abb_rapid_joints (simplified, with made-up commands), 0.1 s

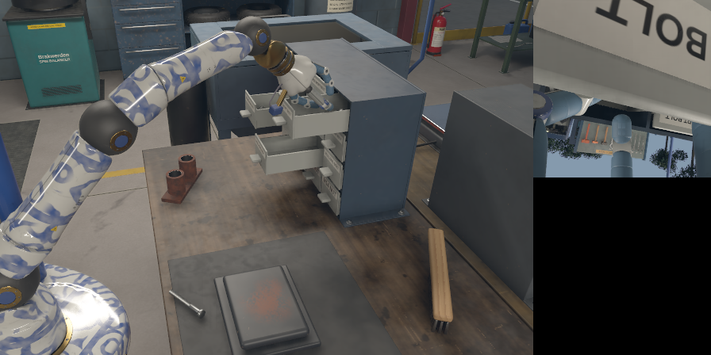R joints -44 36 19 42 -19 56 -65, 513 557 305, 49 55 -68, -60 78 20, 31, tips 0 -24 146, 20 11 146, -20 11 147. Torso joints 524. Camera 706 -448 729, -27 81 -53, 95 31 0
MoveAbsJ [-44.0,36.4,18.7,41.8,-18.7,56.3,-64.6], v10, fine, tool0;
g_MoveTo 30.6;
Set_thumb [0.0,-23.6,146.4];
Set_index [20.2,11.3,146.0];
Set_middle [-20.2,11.2,146.7];
Set_torso [523.7];

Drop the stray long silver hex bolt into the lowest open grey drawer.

MoveAbsJ [-44.0,36.2,18.7,41.7,-18.7,56.5,-64.6], v10, fine, tool0;
g_MoveTo 31.4;
Set_thumb [0.0,-23.4,146.4];
Set_index [20.2,11.2,145.6];
Set_middle [-20.8,11.9,146.6];
